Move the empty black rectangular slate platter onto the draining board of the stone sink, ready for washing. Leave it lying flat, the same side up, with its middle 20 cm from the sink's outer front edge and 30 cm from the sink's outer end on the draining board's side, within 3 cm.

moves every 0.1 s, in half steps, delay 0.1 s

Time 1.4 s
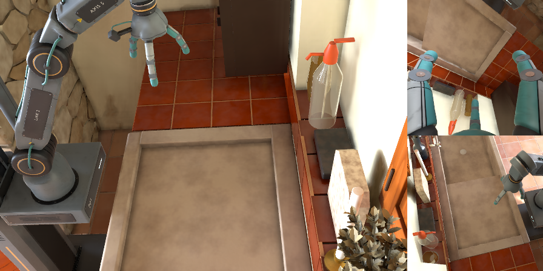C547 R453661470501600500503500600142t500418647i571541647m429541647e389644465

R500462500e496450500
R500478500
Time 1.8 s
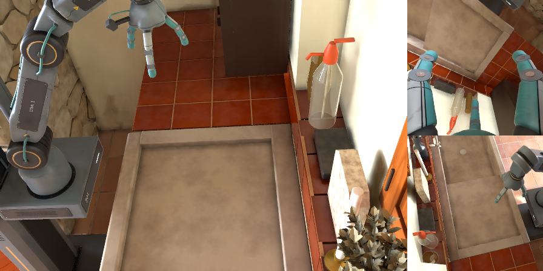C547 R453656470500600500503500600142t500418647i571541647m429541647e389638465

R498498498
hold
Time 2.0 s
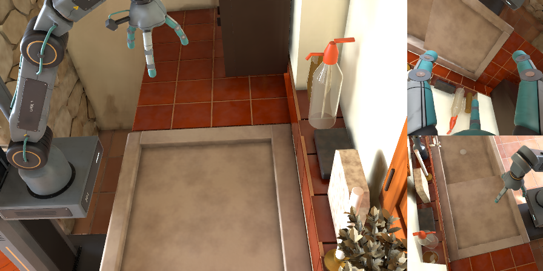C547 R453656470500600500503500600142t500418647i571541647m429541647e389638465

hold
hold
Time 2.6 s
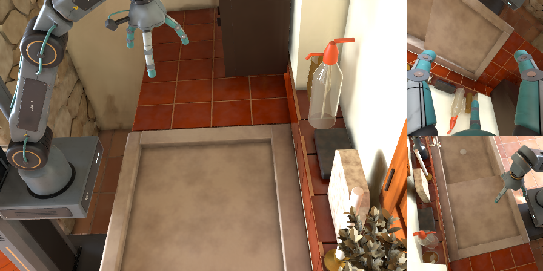C547 R453656470500600500503500600142t500409642i578545643m422545643e389638465

Rt500480485i517510486m483510486
Rt500489490
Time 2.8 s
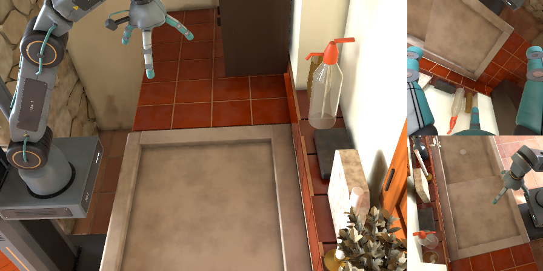C547 R453656470500600500503500600142t500394631i591553633m409553633e389638465

Rt500497496
Ri502501498m498501498
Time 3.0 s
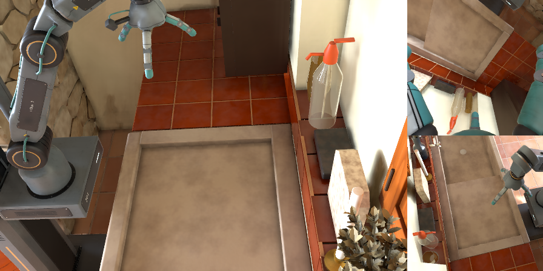C547 R453656470500600500503500600142t500390627i595555630m405555630e389638465

hold
R500500498
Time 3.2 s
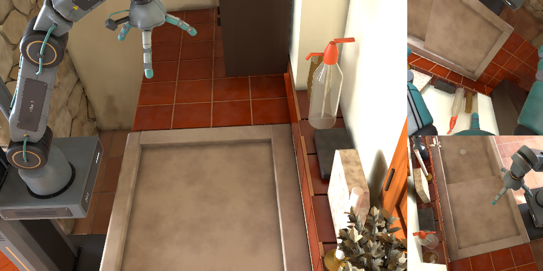C547 R453656470500600500503500600142t500391627i595555629m405555629e389638465

R502502494498498500500
R507508488496494500500
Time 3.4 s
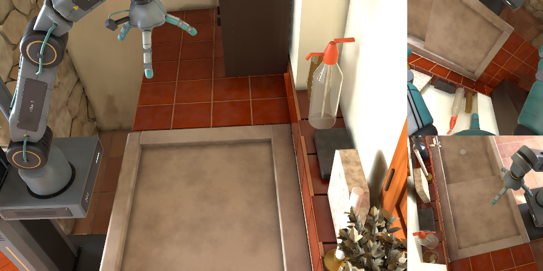C547 R454656470500600500503500600142t500391627i596555629m404555629e389638465

R513514481492490499500
R522520473490486501500
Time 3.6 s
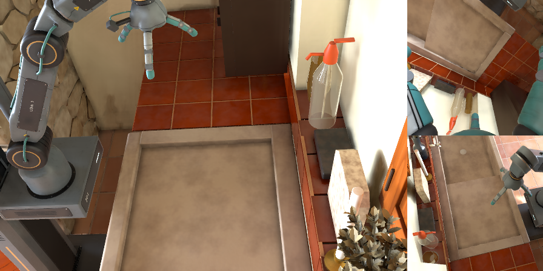C547 R454657469500600498501502600142t500391627i596555629m404555629e389638465

R530526466486482501500
R541534459482476501500
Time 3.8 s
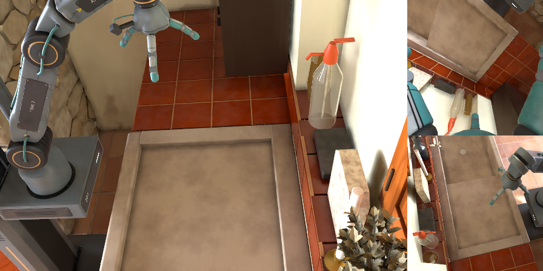C547 R457659466500600495496505600142t500391627i596555629m404555629e391639464

R549540453480472499500
R557546450478468497500
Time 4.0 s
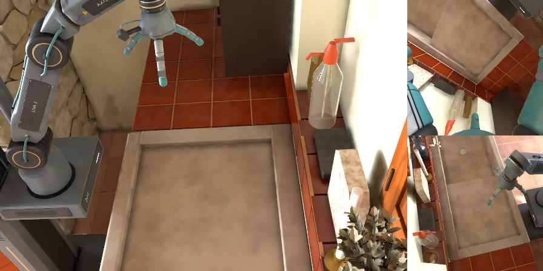C547 R461663462501599489488511599142t500391627i596555629m404555629e393640464

R570552446476464496500
R580556445474458494500
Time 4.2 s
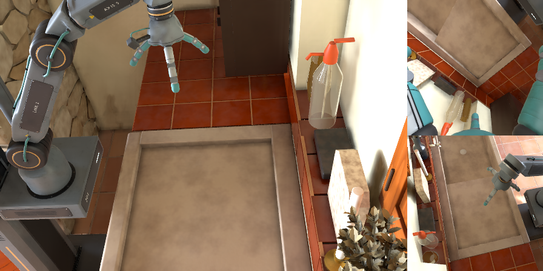C547 R468668456503598481475519595142t500391627i596555629m404555629e395641464

R590562446474454492500
R600566446475452490500
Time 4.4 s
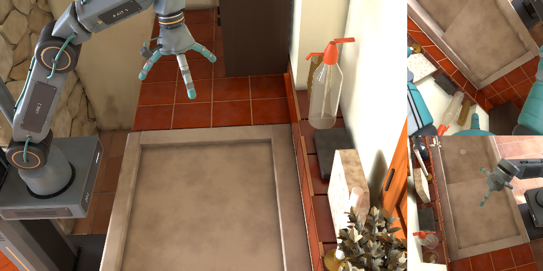C547 R474672453507597476466525591142t500391627i596555629m404555629e398643464

R609570451475450488500
R619574458475448484500
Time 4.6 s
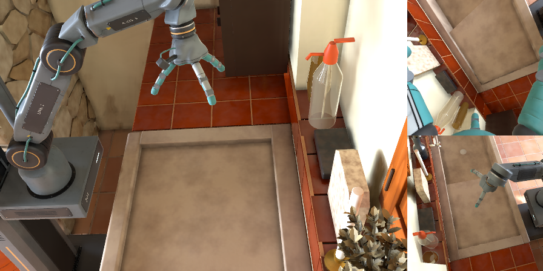C547 R485680447515594469452534581142t500391627i596555629m404555629e401645463

R626578466477446482500
R630580474479446479500
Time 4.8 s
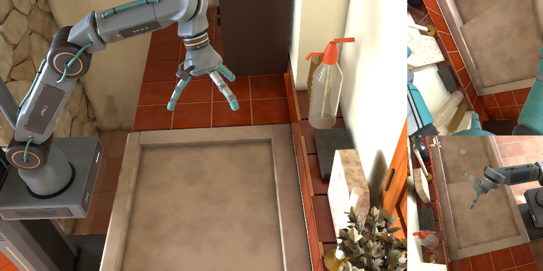C547 R493685445521592467444539573142t500391627i596555629m404555629e404648463

R631582483481444477500
R631584493484446473500
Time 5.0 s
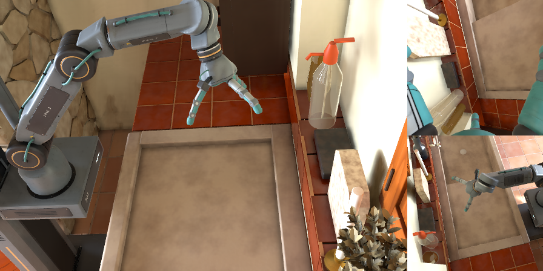C547 R505692443532589466436546561142t500391627i596555629m404555629e408651463

R628584500486446469500
R624580508488448467500
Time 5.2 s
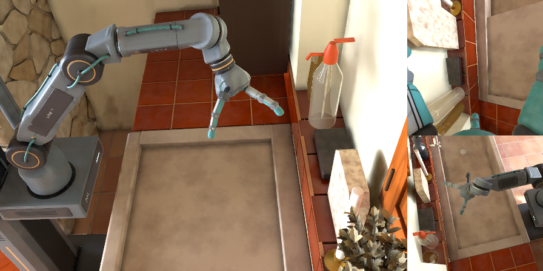C547 R516699443543584468431554548142t500391627i596555629m404555629e411653462

R617576514490450465500
R609572519492454463500
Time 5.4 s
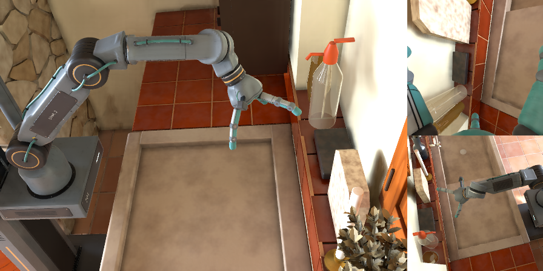C547 R527706444555579472430561536142t500391627i596555629m404555629e414656461

R601566523493458461500
R591560524495462462500
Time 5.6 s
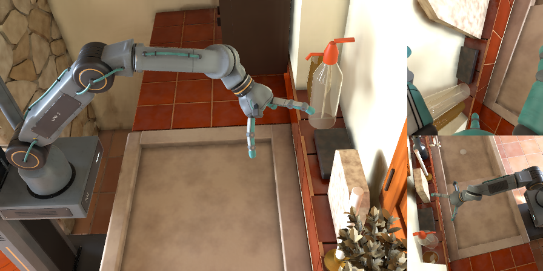C547 R536712446565572478432569526142t500391627i596555629m404555629e417659460

R579554523495464462500
R569546523495468462500
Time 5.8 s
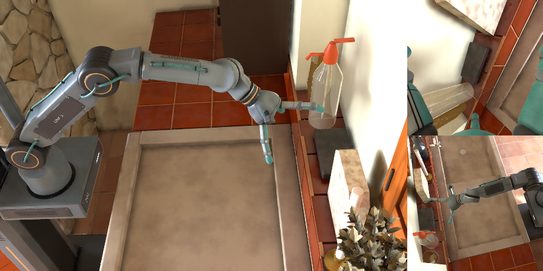C547 R545718449576563486439578516142t500391627i596555629m404555629e419662460

R557540520495472462500
R547534517496476464500
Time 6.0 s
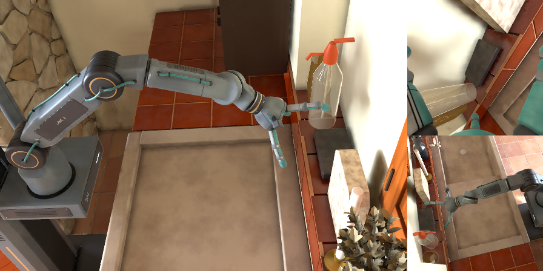C547 R549720451582556490445582512142t500391627i596555629m404555629e422665459

R537528514496478466500
R529526512496482468500
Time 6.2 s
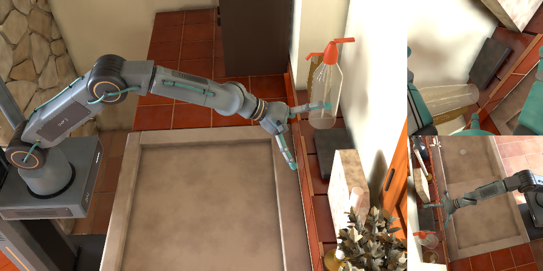C547 R554723452589546496454589506142t500391627i596555629m404555629e423668458

R523520510496484470500
R516518507496488472500
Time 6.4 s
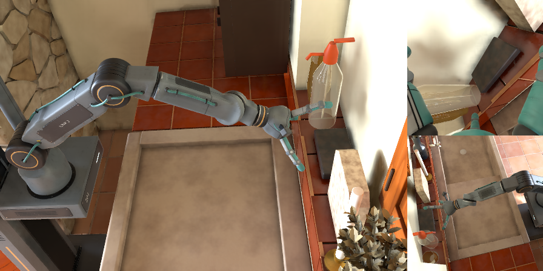C547 R556725453592538499462592503142t500391627i596555629m404555629e425670457

R512512505496490476500
R506510502495492480500
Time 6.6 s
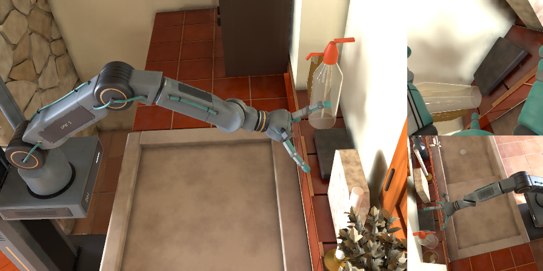C547 R557726454594533501467594502142t500391627i596555629m404555629e426672457

R504506500497494484500
R502504500499496486500
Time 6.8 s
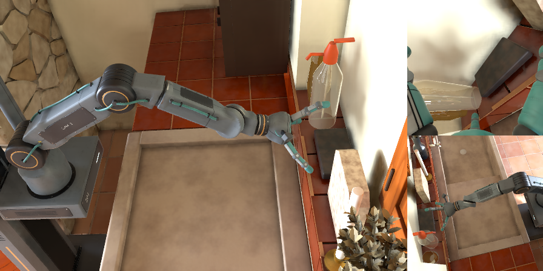C547 R558726454596528502472596500142t500391627i596555629m404555629e427673456

R500502500499498490500
hold
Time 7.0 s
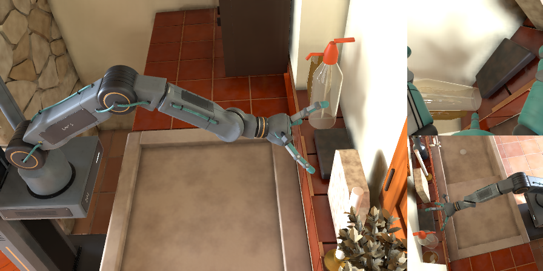C547 R558727454597525503475597500142t500391627i596555629m404555629e428674456

hold
hold
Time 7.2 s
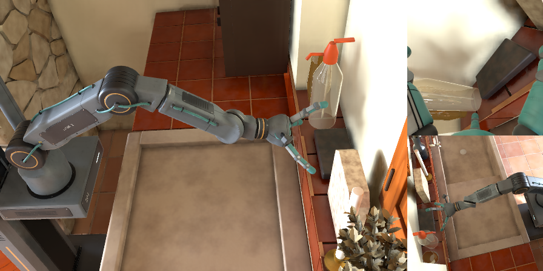C547 R558727454597524503476597499142t500391627i596555629m404555629e428675456

hold
hold
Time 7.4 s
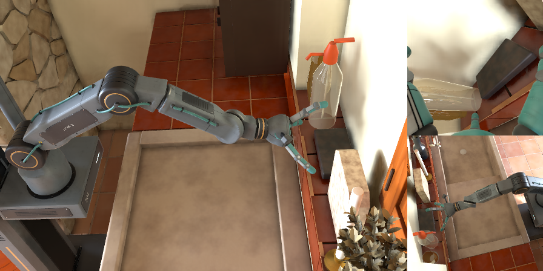C547 R558727454597524503476597499142t500391627i596555629m404555629e428675456

hold
R496494500
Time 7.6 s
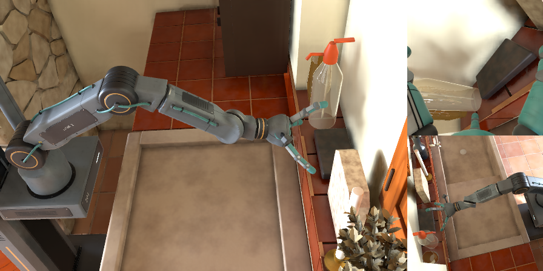C547 R558727454597524503476597499142t500391627i596555629m404555629e428675456

hold
hold
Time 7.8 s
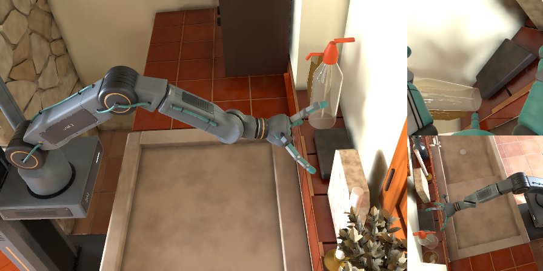C547 R558727454597524503476597499142t500391627i596555629m404555629e428674456

hold
hold
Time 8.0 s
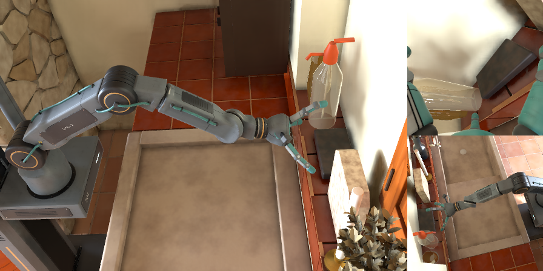C547 R558726454597524503476597499142t500391627i596555629m404555629e428674456

R526500498500498500500
R556504498500496500500
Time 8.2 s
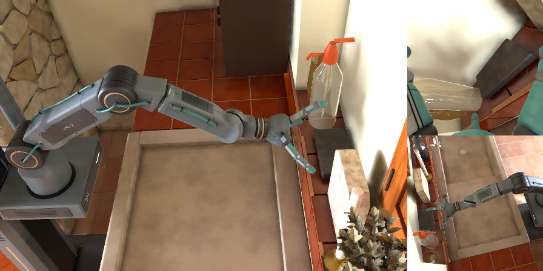C547 R559726454597524503476597499142t500391627i596555629m404555629e428675456

R578508497500496500500
R582510497500496500500
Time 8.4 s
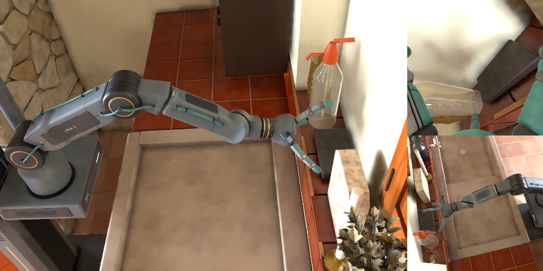C547 R565727454597525505475597499142t500391627i596555629m404555629e432682456

R566508498
R548510497500498500500
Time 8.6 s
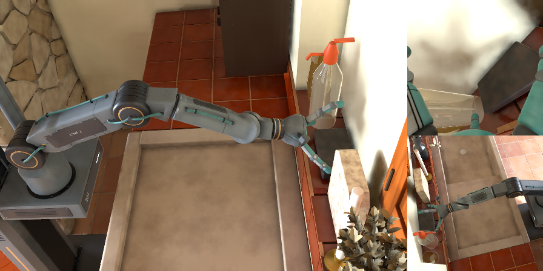C547 R572728454597525506475597498142t500391627i596555629m404555629e436691455

R536510498500498498500
R528514496
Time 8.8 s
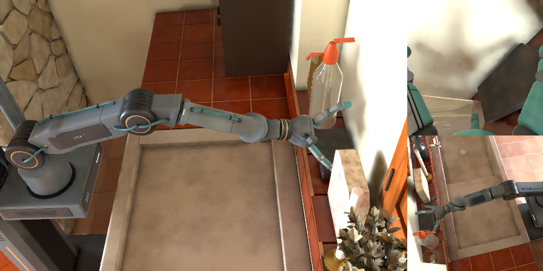C547 R576730454597525507475597498142t500391627i596555629m404555629e438697455

R520530495
R510544497
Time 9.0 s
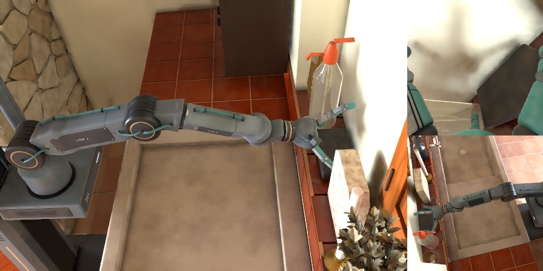C547 R577732454597524507476597498142t500391627i596555629m404555629e439702455

R502556498
R498560500
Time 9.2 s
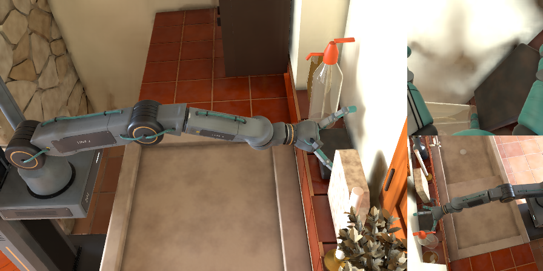C547 R577734454597524507476597498142t500391627i598552628m403551629e440705455

R502556502i498503501m501503500
Ri495507500m501508498
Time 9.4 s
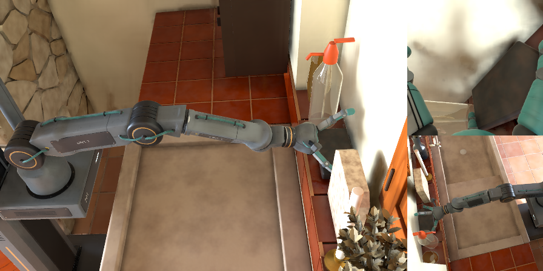C547 R576736454597524507476597498142t500391627i600545629m403542632e440705454

Ri495511499m501512496
R510540501i494514498m501516494
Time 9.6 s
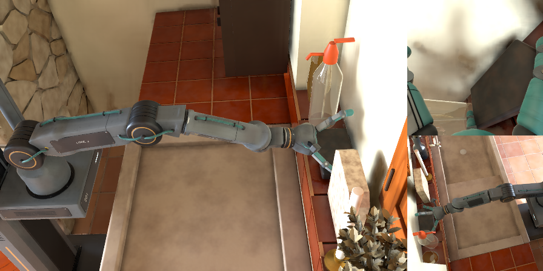C547 R576736454597524507476597498142t500391627i599544630m403541632e440704454

Ri495517497m501518493
R512538501i495518497m500520492
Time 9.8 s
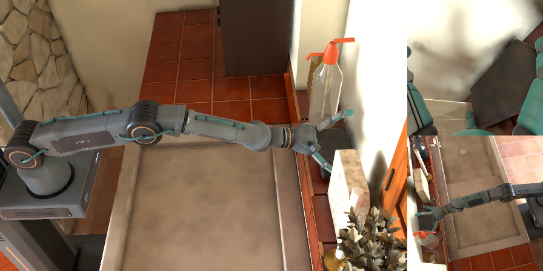C547 R576736454597524508476597497142t500391627i599544630m403541632e439704454

Ri494519497m500522491
Ri494520496m499524490
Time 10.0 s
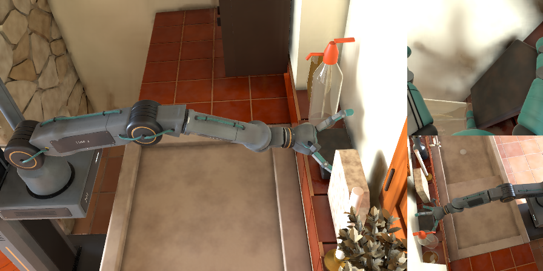C547 R576736454597524507476597498142t500391627i599546629m403542631e440704454

Ri493520496m499524489
Ri493520496m499525489
